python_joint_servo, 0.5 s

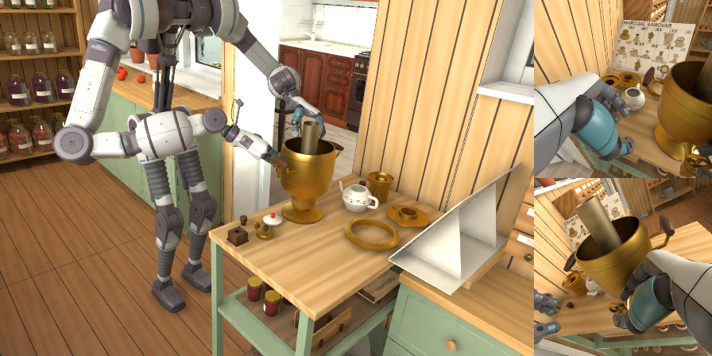R joints 25 36 -46 125 9 -51 102, 542 42 173, 16 80 -57, 95 -28 -13, 12, tips 21 36 153, 23 80 155, 9 55 90. L joints 20 51 -30 135 12 -74 96, 546 199 204, 27 -42 -87, -84 -54 0, 38, tips 21 -29 153, 34 -87 154, 9 -87 154. Torso joints 540. Base. Camera 1365 -955 708, -59 68 -43, 74 67 5
right.servo_j([0.443, 0.620, -0.806, 2.181, 0.160, -0.894, 1.789])
right.gripper.move(0.012)
right.move_thumb(0.021, 0.036, 0.153)
right.move_index(0.023, 0.080, 0.155)
right.move_middle(0.009, 0.055, 0.090)
left.servo_j([0.347, 0.897, -0.524, 2.357, 0.215, -1.295, 1.680])
left.gripper.move(0.038)
left.move_thumb(0.021, -0.029, 0.153)
left.move_index(0.034, -0.087, 0.154)
left.move_middle(0.009, -0.087, 0.154)
torso.move(0.540)
base.move(0.000, 0.000, 0.000)

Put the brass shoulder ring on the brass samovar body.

right.servo_j([0.420, 0.771, -0.747, 2.265, 0.249, -0.856, 1.808])
right.gripper.move(0.011)
right.move_middle(0.009, 0.055, 0.092)
left.move_index(0.034, -0.088, 0.155)
